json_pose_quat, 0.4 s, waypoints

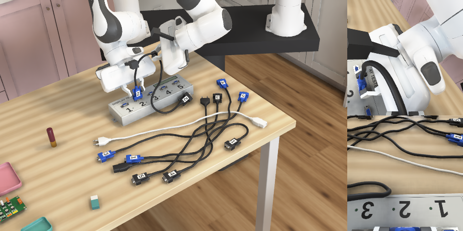R 688 -271 878, 63 43 -65, 56 -83 0, 30. L 626 -198 981, -9 -87 -48, -93 -10 34, 7. Camera 2045 -56 1852, -78 -5 -63, -2 100 -6
{"right": {"position": [0.688, -0.271, 0.878], "rotation": [0.124, -0.869, -0.266, -0.399], "gripper": 0.030}, "left": {"position": [0.626, -0.198, 0.981], "rotation": [0.437, 0.695, -0.509, 0.258], "gripper": 0.007}}

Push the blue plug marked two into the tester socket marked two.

{"right": {"position": [0.690, -0.271, 0.883], "rotation": [0.124, -0.867, -0.267, -0.403], "gripper": 0.000}, "left": {"position": [0.641, -0.189, 0.978], "rotation": [0.414, 0.714, -0.504, 0.254], "gripper": 0.000}}
